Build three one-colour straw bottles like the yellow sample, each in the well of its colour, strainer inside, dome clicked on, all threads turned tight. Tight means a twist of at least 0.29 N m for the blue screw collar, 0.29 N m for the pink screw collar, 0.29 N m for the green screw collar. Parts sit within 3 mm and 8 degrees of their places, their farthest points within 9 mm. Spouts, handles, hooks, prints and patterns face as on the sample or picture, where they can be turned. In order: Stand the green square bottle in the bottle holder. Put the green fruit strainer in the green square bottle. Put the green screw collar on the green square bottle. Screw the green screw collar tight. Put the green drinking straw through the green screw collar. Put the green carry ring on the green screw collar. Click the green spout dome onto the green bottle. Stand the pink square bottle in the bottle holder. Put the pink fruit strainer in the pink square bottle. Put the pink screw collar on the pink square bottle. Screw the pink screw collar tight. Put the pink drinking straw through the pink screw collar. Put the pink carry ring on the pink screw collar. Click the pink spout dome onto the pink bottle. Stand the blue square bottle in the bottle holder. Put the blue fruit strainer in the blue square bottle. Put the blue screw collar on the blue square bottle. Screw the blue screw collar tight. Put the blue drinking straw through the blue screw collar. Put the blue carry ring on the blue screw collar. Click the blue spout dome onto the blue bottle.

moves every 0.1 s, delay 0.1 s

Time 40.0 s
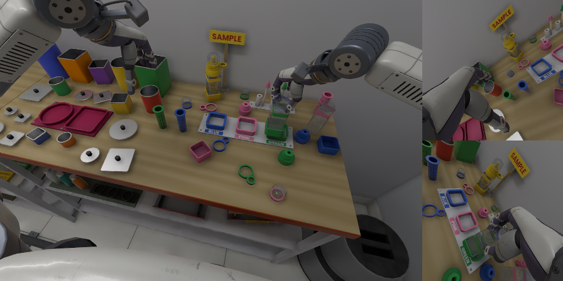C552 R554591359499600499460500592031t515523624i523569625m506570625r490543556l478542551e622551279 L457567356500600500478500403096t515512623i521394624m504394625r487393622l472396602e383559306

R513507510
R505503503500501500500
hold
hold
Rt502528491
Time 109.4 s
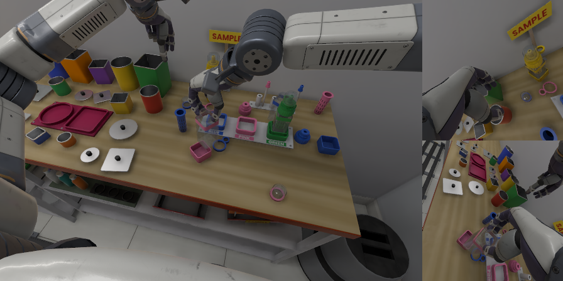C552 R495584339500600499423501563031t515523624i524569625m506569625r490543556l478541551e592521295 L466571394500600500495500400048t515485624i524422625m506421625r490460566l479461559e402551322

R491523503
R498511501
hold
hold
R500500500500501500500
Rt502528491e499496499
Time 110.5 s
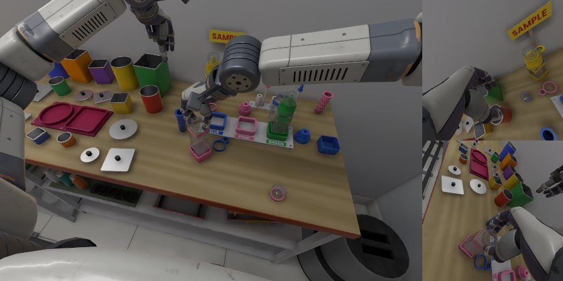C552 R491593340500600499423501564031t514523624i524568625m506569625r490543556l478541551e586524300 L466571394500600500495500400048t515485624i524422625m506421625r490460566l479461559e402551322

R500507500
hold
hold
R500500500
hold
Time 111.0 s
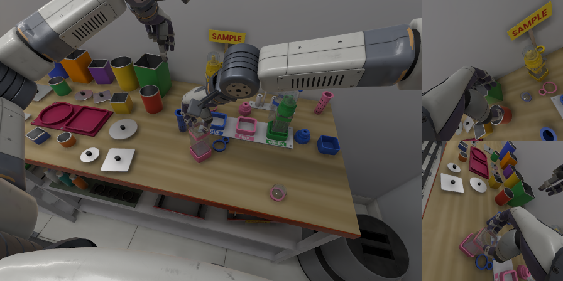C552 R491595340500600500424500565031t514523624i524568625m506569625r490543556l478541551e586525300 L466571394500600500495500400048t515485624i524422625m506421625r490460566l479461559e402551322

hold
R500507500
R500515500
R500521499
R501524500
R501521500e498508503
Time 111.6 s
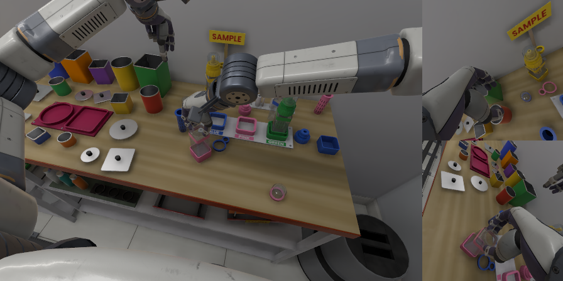C552 R491600341500600501424500565031t514523624i524568625m506569625r490543556l478541551e586528301 L466571394500600500495500400048t515485624i524422625m506421625r490460566l479461559e402551323

R501517500e496506503
hold
R501511500
hold
hold
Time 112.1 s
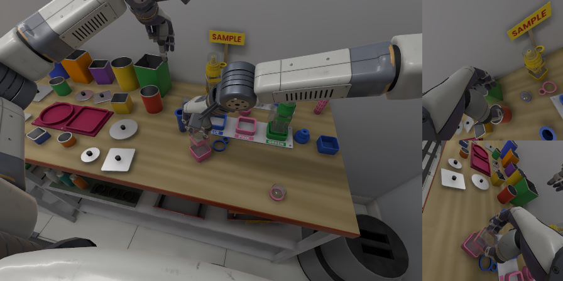C552 R491603341500600501424499565031t513522624i523567625m506569624r490543556l478541551e585529302 L466571394500600500495500400048t515485624i524422625m506421625r490460566l479461559e402551323

hold
R501498500
R503486501499502499500
R511479509500508500500
R521478515501515500500
R529484519501519500500e511485490
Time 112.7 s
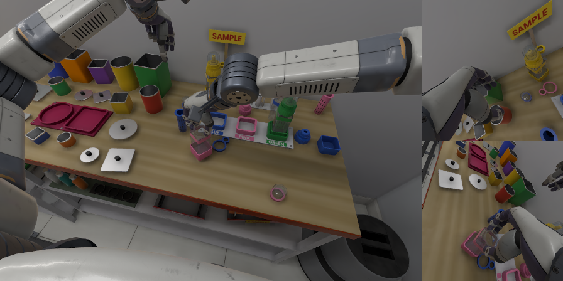C552 R492598341500600500427500568031t513522624i523568625m506569625r490543556l478541551e586526300 L466571394500600500495500400048t515485624i524422625m506421625r490460566l479461559e402551322

R531489521501520500500
R531492523501519499500
R531492523501519499500
R531493522501519499500
R532494522501520500500e505494495
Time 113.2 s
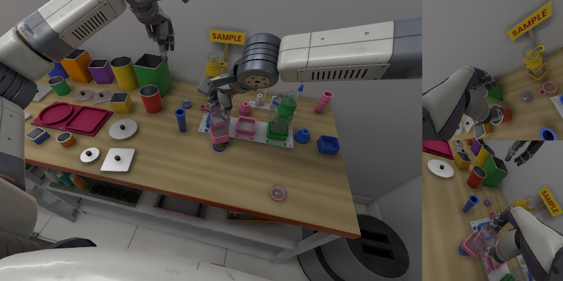C552 R507592352501600501453499588031t513522624i523568625m506569625r490543556l478541551e591521296 L466571394500600500495500400048t515485624i524422625m506421625r490460566l479461559e402551322

R532496522501519500500
R531496523501519499500
R531498523500519499500
R530501522500519499500
R524506517501516499500
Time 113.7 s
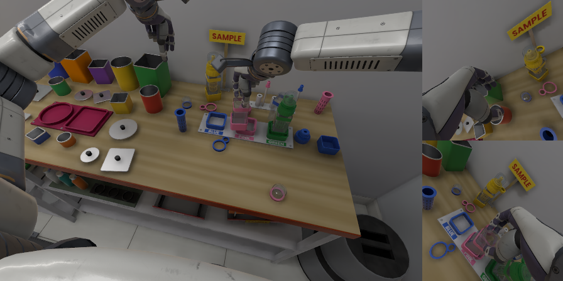C552 R524590364502600502486498599031t513522624i523568625m506569625r490543556l478541551e594520294 L466571394500600500495500400048t515485624i524422625m506421625r490460566l479461559e402551322

R516509512501512499500e496501503
R508507506
R502503502500502500500
hold
hold
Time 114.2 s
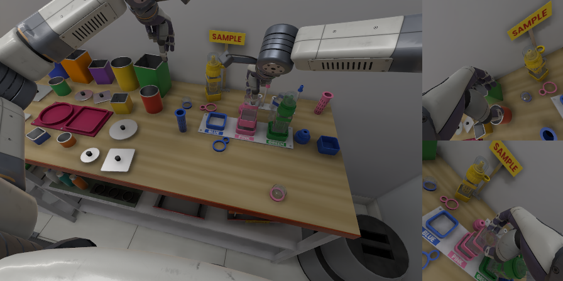C552 R531593370503600502504498600031t513522624i523568625m506569625r490543556l478541551e593521295 L466571394500600500495500400048t515485624i524422625m506421625r490460566l479461559e402551322

hold
hold
hold
hold
R501503500499499500500
R501507501498498501500
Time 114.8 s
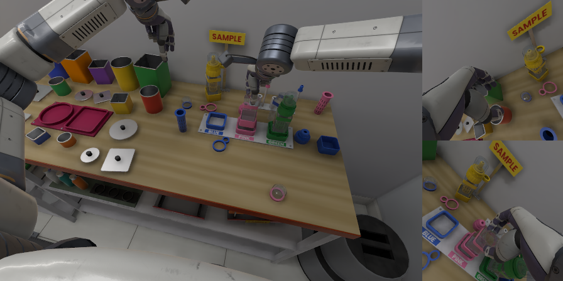C552 R531593370503600502504498600031t513522624i523568625m506569625r490543556l478541551e593521295 L466571394500600500495500400048t515485624i524422625m506421625r490460566l479461559e402551322

R501511501498498501500
R500512500
R500511500
R499511499
R500509500
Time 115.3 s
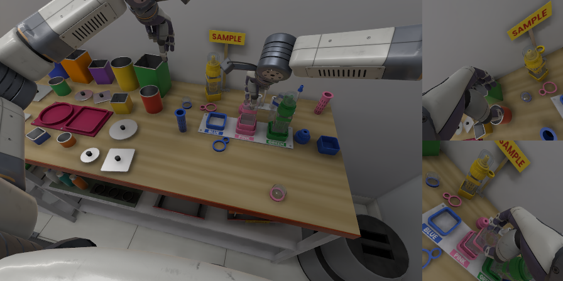C552 R531599370502600500502500600031t513522624i524568625m506569625r490543556l478541551e593525296 L466571394500600500495500400048t515485624i524422625m506421625r490460566l479461559e402551322

R500507500
hold
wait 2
R500500500t502515497i499493498m500493498
R500499500t500499500i500499500m500499500
R500498500t500498500i500502500m500502500
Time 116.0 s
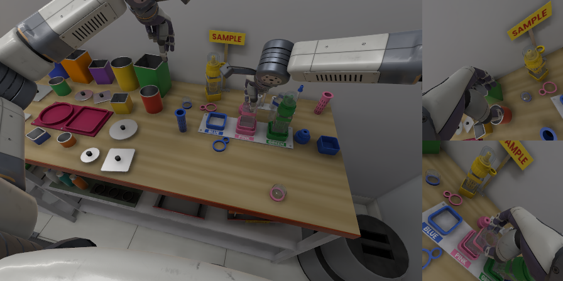C552 R531601370502600500502500600032t513522624i524568625m506569625r490543556l478541551e593526297 L466571394500600500495500400048t515485624i524422625m506421625r490460566l479461559e402551322

R500494500t500497500i500504500m500504500
R501484501t501492500i500511500m500510500r500499502l500499501e500490496
R505474505i500510500m500510500r501497503l501497503e501486494
R517474516501501500500t501496500m500506500r500498506l501498505e505491494
R530479527t501500500r500499504e509500495
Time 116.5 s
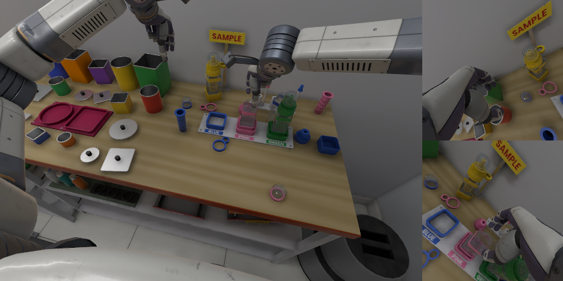C552 R533593371502600500501500600052t514513624i524579625m506580625r490541558l478539553e594523296 L466571394500600500495500400048t515485624i524422625m506421625r490460566l479461559e402551322

R540489533501501501500l500500502e510507497
R544496533r500500502l500500502
R546501530501501501500r500500502
R547504526r500500502
R550507522501501500500r500500502l501500502
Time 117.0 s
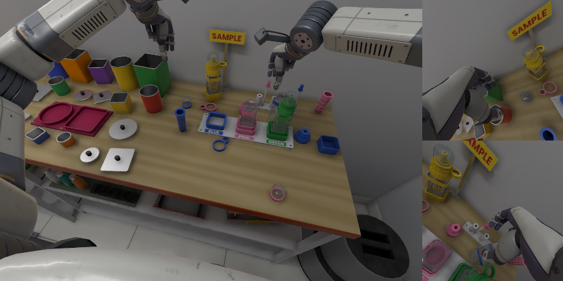C552 R553589387501600501503499600052t515513624i524580625m506580625r490540563l478539557e598526294 L466571394500600500495500400048t515485624i524422625m506421625r490460566l479461559e402551322

R552508518502501500500r500500502e513512496
R553508514r500500502
R553509509501501500500l500500501
R554511504501502500500
R553511501
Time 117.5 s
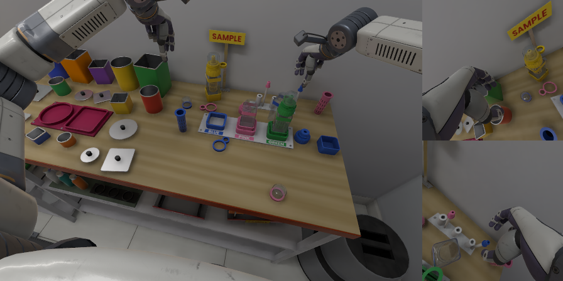C552 R580594394501600503505497600052t515513624i524580625m506580625r490540566l479539559e606534292 L466571394500600500495500400048t515485624i524422625m506421625r490460566l479461559e402551322

R554513497501501500500e518511487
R551514494501501501500
R540515493
R529515494501501500500
R514510497
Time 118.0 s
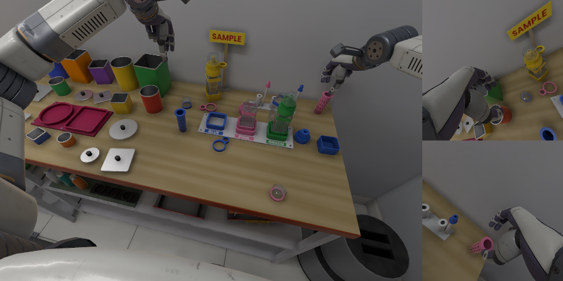C552 R604601393500600504507496600052t515513624i524580625m506580625r490540566l479539560e614541286 L466571394500600500495500400048t515485624i524422625m506421625r490460566l479461559e402551322

hold
hold
hold
hold
R500510500500499500500t500505500i500495500m500495500
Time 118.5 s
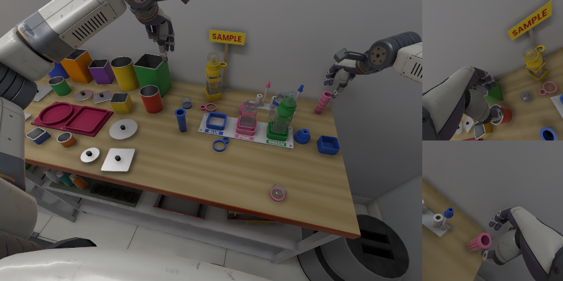C552 R606603392500600505507495600052t515513624i524580625m506580625r490540566l479539560e616543285 L466571394500600500495500400048t515485624i524422625m506421625r490460566l479461559e402551322

R500519500500498500500
R500521500t500505500i500495500
R500514501t500504500i500496500m500496500
R499507500t500504500i500496500m500496500
R499502500t500504500i500496500m500496500
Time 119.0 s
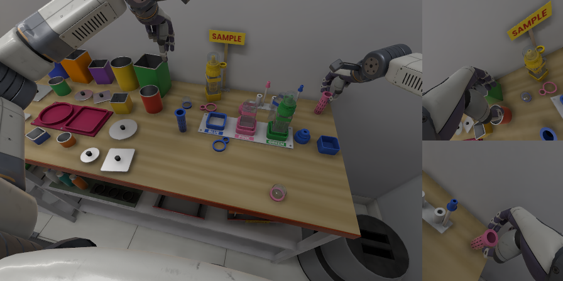C552 R606610392500600505505495600039t515520624i524573625m506574625r490540566l479539560e616546285 L466571394500600500495500400048t515485624i524422625m506421625r490460566l479461559e402551322

Rt500504500i500496500m500496500
Rt500504500i500496500m500496500
Rt500504500i500496500m500496500
Rt500499500i500496500m500496500
Rt500501500i500501500m501500500
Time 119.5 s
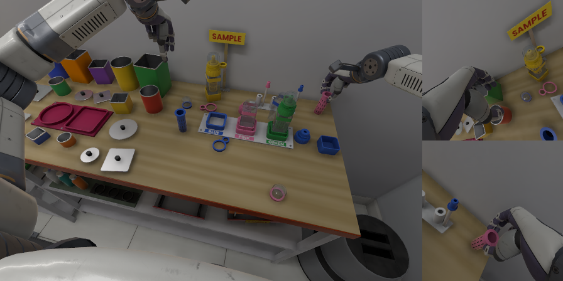C552 R606610392500600505505495600030t515524625i524568625m506568625r490540566l479539560e616547285 L466571394500600500495500400048t515485624i524422625m506421625r490460566l479461559e402551322

Rt501506499i500499500m500499500
Rt501512498i499498499m500498499r500500497l501501498
R500492500t501513497i499494499m500495498
R500479500t500510498r500500497l501500497e501488497
R498463501i499493498m500494498r500500497l501500497e500481497
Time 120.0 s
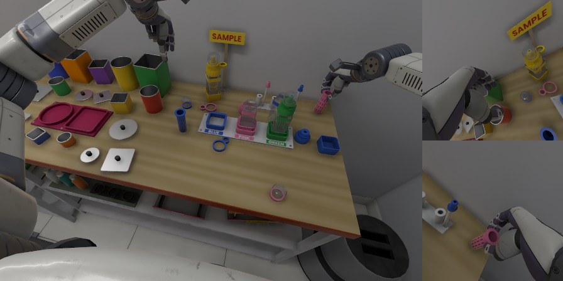C552 R606608392500600505505495600025t515527624i523568625m506568625r490541563l479540558e616546285 L466571394500600500495500400048t515485624i524422625m506421625r490460566l479461559e402551322

R494450501e498475498
R487445503r500500497l500500498e494474501
R479445505t501510498i500496499r500500497l500500498e490474503
R470451505e486475506
R462457505m500496499r500501497l500501498
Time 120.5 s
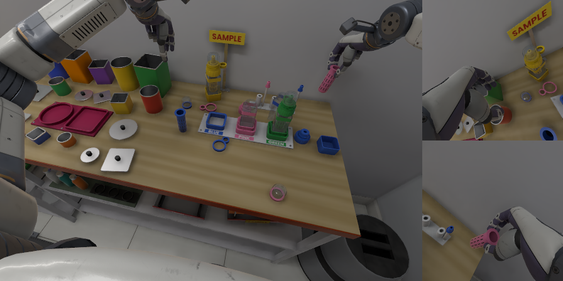C552 R600583394500600505505495600024t515527624i524566625m506566624r490540559l479539554e614535285 L466571394500600500495500400048t515485624i524422625m506421625r490460566l479461559e402551322

R454466504
R448475502
R444484497500501500500r499501499l500501499e481482508
R443491493e482482506
R443497487e485484504
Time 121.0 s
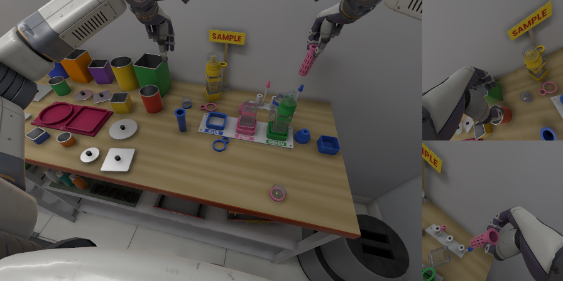C552 R575569394500600505506495600024t515528624i524566625m506567625r490542557l478541552e605524289 L466571394500600500495500400048t515485624i524422625m506421625r490460566l479461559e402551322

R444501483r500502499l500501499e487487503
R447504478e488486502
R448506473e489486500
R450506468e490486499
R453509464e490487499
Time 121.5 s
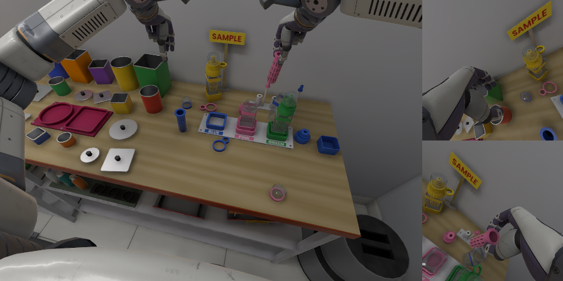C552 R547570383500600505506495600024t515528624i524566625m506567625r490543556l478542551e598517290 L466571394500600500495500400048t515485624i524422625m506421625r490460566l479461559e402551322

R461511467e491490500
R471513473e492494501
R483511483
R493507493
hold
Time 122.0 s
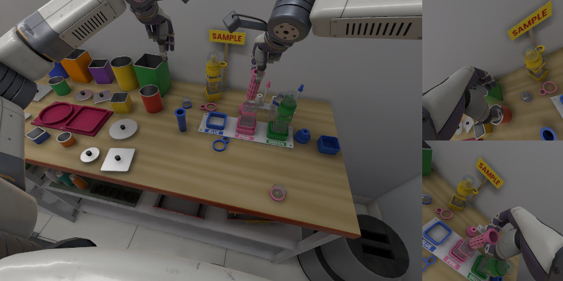C552 R532575370500600505506495600024t515528624i524566625m506567625r490543556l478542551e594512290 L466571394500600500495500400048t515485624i524422625m506421625r490460566l479461559e402551322

R500500500499501500500
hold
R500500500500500500500
hold
hold
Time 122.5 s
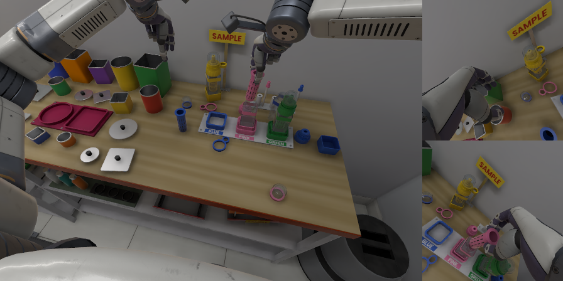C552 R532576370500600505507495600024t515528624i524566625m506567625r490543556l478542551e594512291 L466571394500600500495500400048t515485624i524422625m506421625r490460566l479461559e402551322

R499503499500499495500
R498505499500498491500
R498505499501498492500
R499505500
R500507500500500499500
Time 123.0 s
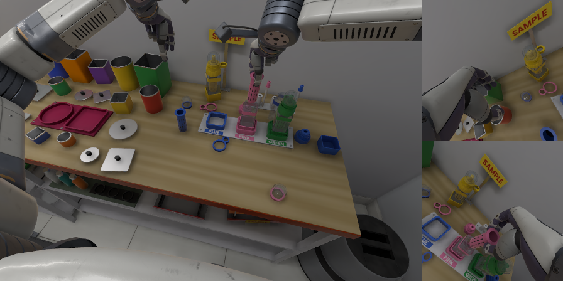C552 R532577369509599506504494600024t515528624i524566625m506567625r490543556l478542551e591511292 L466571394500600500495500400048t515485624i524422625m506421625r490460566l479461559e402551322

R501510500
hold
R500503500
hold
hold
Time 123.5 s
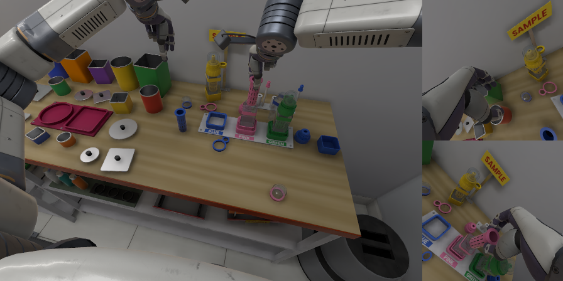C552 R532580369510599505504494600024t515528624i524566625m506567625r490543556l478542551e590512292 L466571394500600500495500400048t515485624i524422625m506421625r490460566l479461559e402551322

hold
R500516500
R500532500e498512508
R500540500e497515509
R500534500e497514508
R500523500
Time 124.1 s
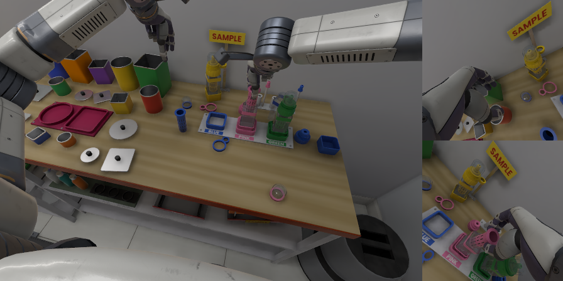C552 R532591369510599505504494600024t515528624i524566625m506567625r490543556l478542551e590517295 L466571394500600500495500400048t515485624i524422625m506421625r490460566l479461559e402551322

R499512500
R500505500
hold
hold
hold
R500502500t500505499i500498500m500497499
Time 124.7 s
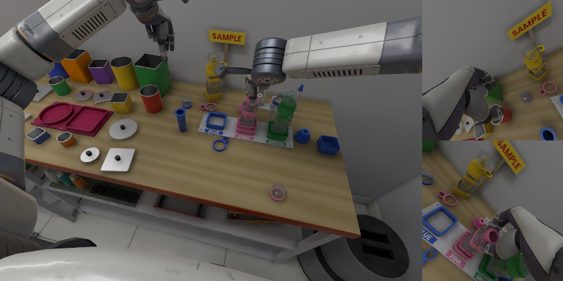C552 R532597369510599505504494600024t515528624i524566625m506567625r490543556l478542551e589520297 L466571394500600500495500400048t515485624i524422625m506421625r490460566l479461559e402551322

R500503500t500499500i500499500m500499500
Rt500498500i500502500m500502500
R500500500t500496500i500504500m500504500
R500489501499499500500t500489500i500512500m500511500r500499502l500499501
R501477505498497500500t500476500i500522500m500523500r500496504l501497503
